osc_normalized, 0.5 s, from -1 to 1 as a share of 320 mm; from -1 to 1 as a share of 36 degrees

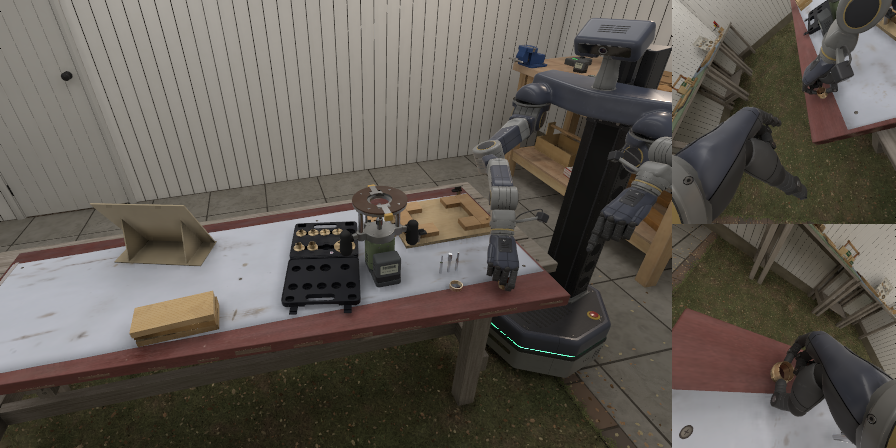R 617 223 8, 2 3 -100, 62 78 4, 14, tips 17 26 107, 18 66 108, 7 43 67, -10 40 59, -21 40 53. L 438 344 163, 0 0 -100, -100 0 0, 72, tips 15 12 123, 15 -106 124, 6 -43 75, -10 -40 66, -21 -39 60. Base. Camera 1374 750 774, -37 -75 -55, -88 47 -6

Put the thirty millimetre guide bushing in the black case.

[-0.013, -0.029, 0.250, -0.001, 0.002, -0.029, 1.00, 0.000, 0.000, 0.000, 0.000, 0.000, 0.000, 0.000, 0.003, -0.010, -0.003, 0.005, -0.006, -0.001, 0.004, -0.007, 0.001, 0.001, 0.000, 0.000, 0.000, 0.000, 0.18, 0.001, -0.068, -0.024, 0.000, 0.079, -0.041, 0.000, 0.000, 0.000, 0.000, 0.000, 0.000, 0.000, 0.000, 0.000, 0.000, 0.000, 0.000]
